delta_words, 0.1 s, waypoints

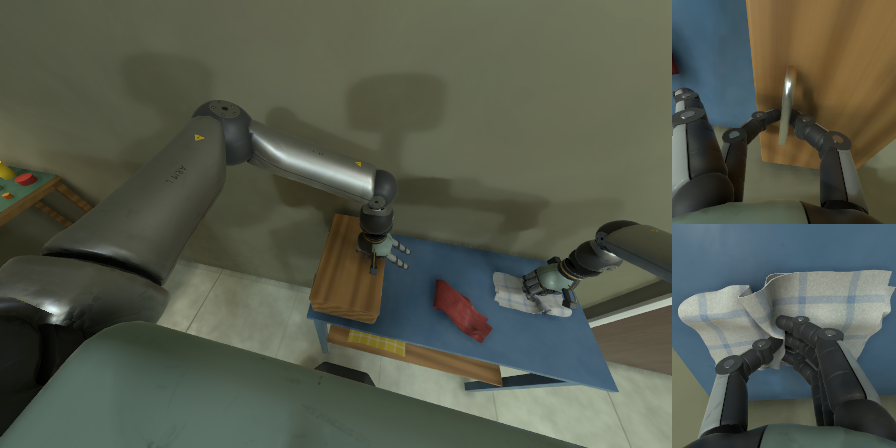R 637 710 278, 0 100 0, -98 0 22, 0, tips 0 -10 143, 23 1 145, 0 7 146, -23 -1 145. L 116 605 353, 12 98 15, -97 9 21, 3, tips 0 11 145, 23 -96 135, 0 -10 146, -23 -101 131. Base. Camera 728, 0 78 62, 100 0 0

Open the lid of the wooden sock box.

R right 2 up 14 near 2 tipaway 0t500521489i500490495m500486494r500490495 L left 8 up 25 away 2 tipnear 2 tipright 8 close 1t500500500i500497498m500500500r500498498 B500500500
